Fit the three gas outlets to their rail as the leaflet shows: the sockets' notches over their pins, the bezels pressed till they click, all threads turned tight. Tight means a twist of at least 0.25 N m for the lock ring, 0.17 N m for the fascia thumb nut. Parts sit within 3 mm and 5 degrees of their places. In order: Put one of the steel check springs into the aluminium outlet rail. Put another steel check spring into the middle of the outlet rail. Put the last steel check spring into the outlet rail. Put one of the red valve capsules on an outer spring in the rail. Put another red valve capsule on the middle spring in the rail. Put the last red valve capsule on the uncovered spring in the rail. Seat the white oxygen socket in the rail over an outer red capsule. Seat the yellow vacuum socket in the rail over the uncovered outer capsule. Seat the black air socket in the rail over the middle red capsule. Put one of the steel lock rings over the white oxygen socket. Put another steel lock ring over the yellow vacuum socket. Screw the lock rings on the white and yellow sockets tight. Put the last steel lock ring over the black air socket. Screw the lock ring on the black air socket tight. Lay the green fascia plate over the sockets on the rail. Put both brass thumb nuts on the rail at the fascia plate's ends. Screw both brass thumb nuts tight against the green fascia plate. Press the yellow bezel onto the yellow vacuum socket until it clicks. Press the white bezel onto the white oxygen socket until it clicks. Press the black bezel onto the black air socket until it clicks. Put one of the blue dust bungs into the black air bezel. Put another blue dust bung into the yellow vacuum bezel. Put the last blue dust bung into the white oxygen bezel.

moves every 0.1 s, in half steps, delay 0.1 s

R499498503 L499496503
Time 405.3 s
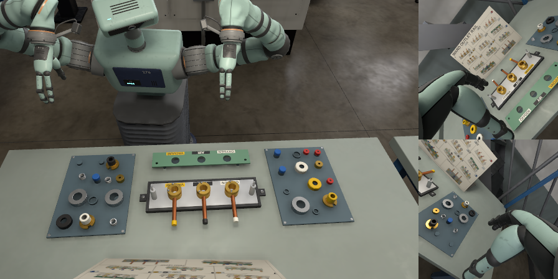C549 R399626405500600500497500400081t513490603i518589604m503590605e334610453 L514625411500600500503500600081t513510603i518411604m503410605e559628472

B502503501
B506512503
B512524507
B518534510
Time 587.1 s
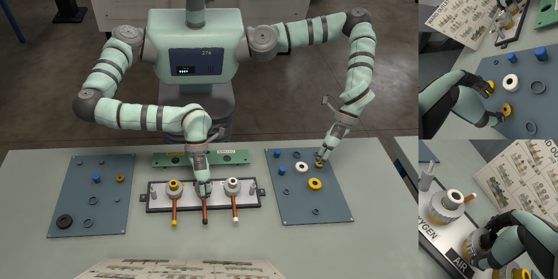C549 R500679362500600499515499401046t512509604i520567605m506567605e422633396 L594676391500600500550500586038t513486605i520435606m506436605e622611479

R498496501500538500500t505525496i499489499m499489498
R499496503500542500500
R498496501500544500500t505526495i499489498
R498496501501544502500
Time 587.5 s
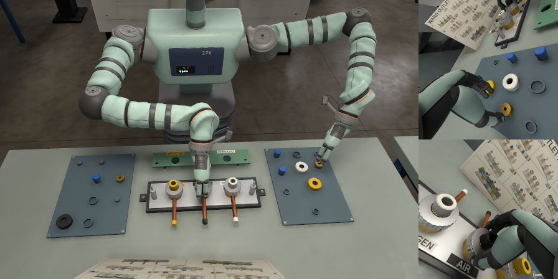C549 R500679362500600500485500401045t513509604i520567605m505567605e429629395 L594676391500600500550500586038t513486605i520435606m506436605e622611479

R498496501501544502500
R498496501500544500500
R498496501500544500500
R498496501500544500500
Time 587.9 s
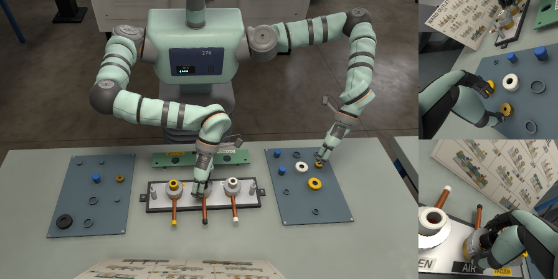C549 R500679362500600500454500411045t512509604i521567605m505567605e438624396 L594676391500600500550500586038t513486605i520435606m506436605e622611479

R498496501500544500500
R498496501500544500500
R497496502500542500500e547468511
R497496502500526500500t509525496m499488497
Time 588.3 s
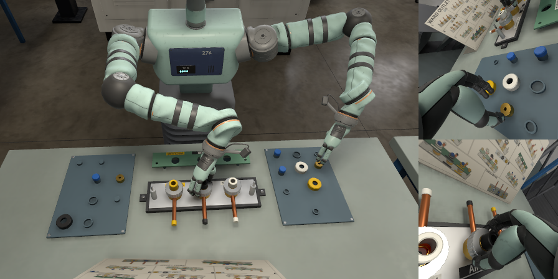C549 R500679362500600500431500427045t509510604i521567605m506568606e445620397 L594676391500600500550500586038t513486605i520435606m506436605e622611479

hold
R497496502500504500500t512524496i497488499
hold
Rt513524496i497489499
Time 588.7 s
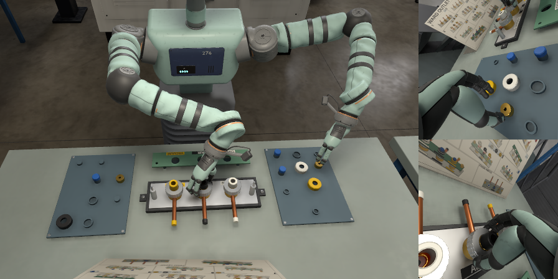C549 R500679362500600500426500432044t508510604i521567605m505567605e448616398 L594676391500600500550501586038t513486605i520435606m506436605e622611479

R498496501500504500500t514526495i497488498e511494503
R498496501500512500500t514527494i497487498m500487497e525474511
R498496501500520500500t514528494e538464517
R498496501500524500500i497486498e541462522
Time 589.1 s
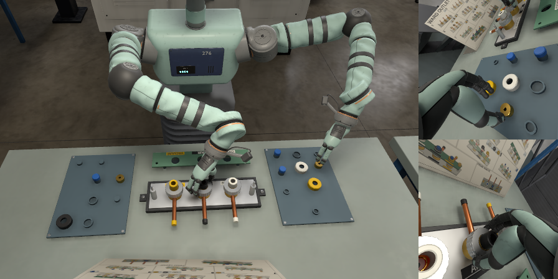C549 R500679362500600500422500437044t509510604i521567605m505567605e452611400 L594676391500600500550501586038t513486605i520435606m506436605e622611479

R498496501500524500500e543470521
R497496499500518500500
Rt515528493
hold
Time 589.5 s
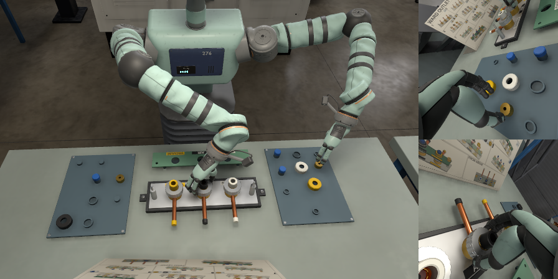C549 R500679362500600501416500446044t508510604i521567605m506567605e456607403 L594676391499600500550501586038t513486605i520435606m506436605e622611479

Rt517529493
R498498501500500500500
hold
hold
hold
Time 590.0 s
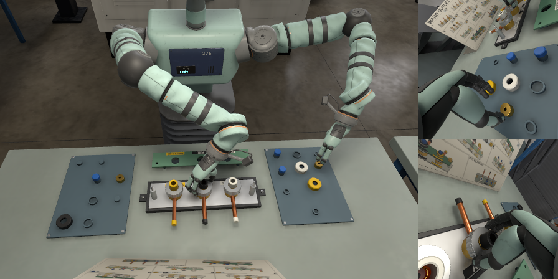C549 R500679362499600501417500444045t509510604i521567605m506567605e456607403 L594676391499600500550501586038t513486605i520435606m506436605e622611479

Rt514525495i497488498m499489497
Rt507510499i498495499m499495499
Rt500499500i500501500m500501500
Rt500499500i500501500
Rt501499500i500502500m500502500
Rt501499500i500502500m500502500
Rt502496500i500505500m500505500
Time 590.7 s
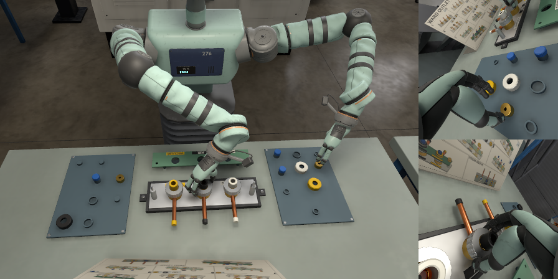C549 R500679362499600501416500445050t508507604i521569605m506569605e457607403 L594676391499600500550500586038t513486605i520435606m506436605e622611479

Rt503494500i500506500m500507500
Rt503496500i499504500m500504500
Rt503499500
R497496502t502501500
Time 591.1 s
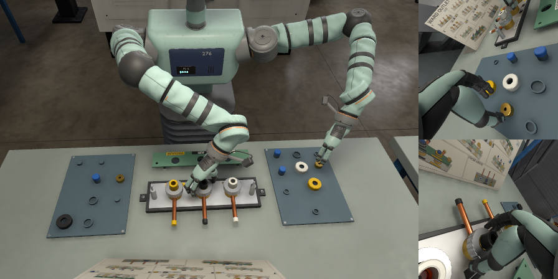C549 R500679362499600501416500446059t512503604i520574605m506574606e457607403 L594676391499600500550501586038t513486605i520435606m506436605e622611479

R497486502
R498472501499496498500e506474510
R499456503499486498500t500501501
R499444503498476501500t500500501i500502500m500502500
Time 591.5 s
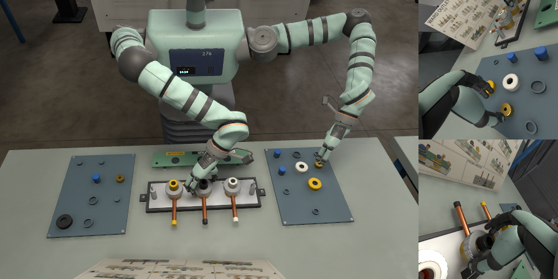C549 R500675362500600500418500443058t513503604i520574605m506574606e457604404 L594676391499600500550500586038t513486605i520435606m506436605e622611479

R496448516500470500500t500494500i500507500m500507500
R495460534500468500500t500492500i500508500m500508500
R495476545500466500500
R496488551500466500500
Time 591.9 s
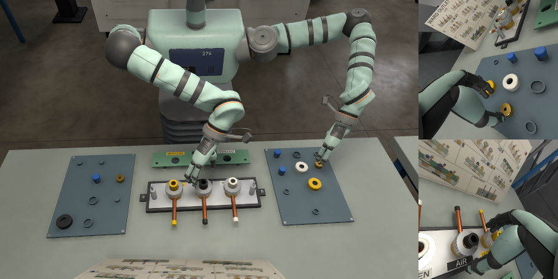C549 R500666366500600499433499426070t512498605i520581606m506581606e450596405 L594676391499600500550501586038t513486605i520435606m506436605e622611479

R497494553502466499500
R495496554503466501500
R495498554501466502500
R495498554500468500500
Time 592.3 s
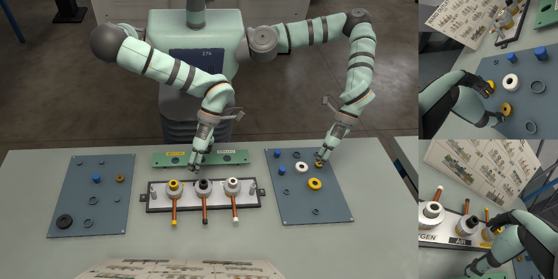C549 R499665378500600500455500411074t512496605i520582605m506582606e442591406 L594676391499600500550501586038t513486605i520435606m506436605e622611479

R496498556502468499500
R495500554502466499500e473510493
R495510550500466500500
R495524543501466502500
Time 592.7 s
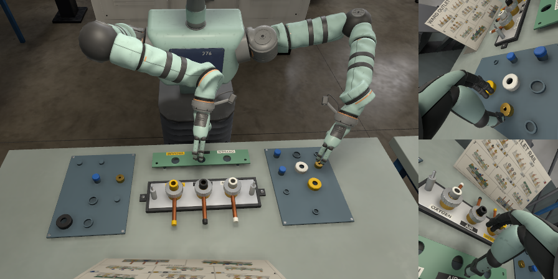C549 R499667391500600499482499402074t512496605i520582605m506582606e435591406 L594676391499600500550501586038t513486605i520435606m506436605e622611479

R497534530503468501500
R497538514502470499500
R498530504500478500500
R498520504500486500500
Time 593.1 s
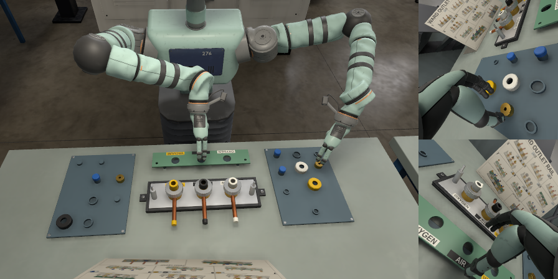C549 R498674394500600500503500400074t512496605i520582605m506582606e432597403 L594676391499600500550501586038t513486605i520435606m506436605e622611479

R498510504500492500500
hold
hold
R498508501501500497500
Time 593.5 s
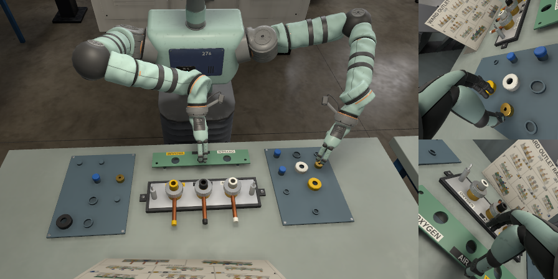C549 R498676394499600500508500400074t512496605i520582605m506582606e431600401 L594676391499600500550501586038t513486605i520435606m506436605e622611479

R497520502
R496536505
R498544504
R497538502
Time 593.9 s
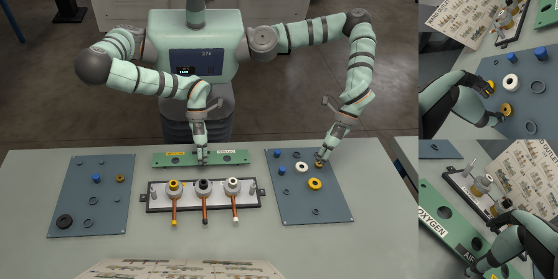C549 R498682395500600500508500400074t512496605i520582605m506582606e432604400 L594676391500600500550500586038t513486605i520435606m506436605e622611479

R497524502
R499510503
R499500503
hold
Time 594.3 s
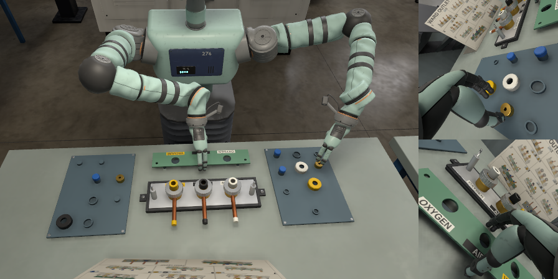C549 R498687395500600500508500400074t512496605i520582605m506582606e433608398 L594676391499600500550501586038t513486605i520435606m506436605e622611479

Rt500502500i500498500m500498500
Rt500504500i500496500m500496500
Ri500496500m500496500
Rt500504500i500496500m500495500
Rt500504500i500496500m500495500
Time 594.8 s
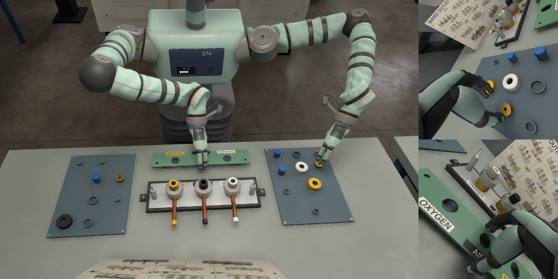C549 R498687395500600500508500400066t513500605i520578606m506578605e433608398 L594676391499600500550500586038t513486605i520435606m506436605e622611479

Ri500496500m500495500
Rt500503500i500496500m500495500
Rt500503500i500496500m500495500
Rt500503500i500496500m500495500
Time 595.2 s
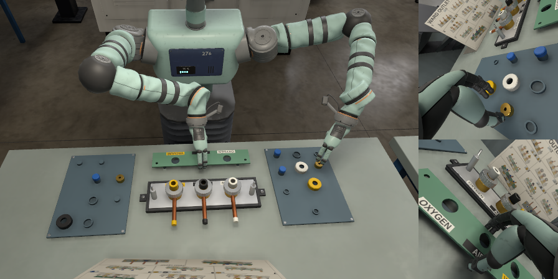C549 R498687395500600500508500400058t513503605i520574606m506573606e433608398 L594676391499600500550501586038t513486605i520435606m506436605e622611479

Rt500503500i500496500m500500499
Rt500499500i500496500m500501500
Rt500505500i500498500m500497499
Rt501516500i499493500m500491499
Rt501528497i499489499m499486497
Rt502529496i499487498m499487497
Ri499486498m499486497
hold
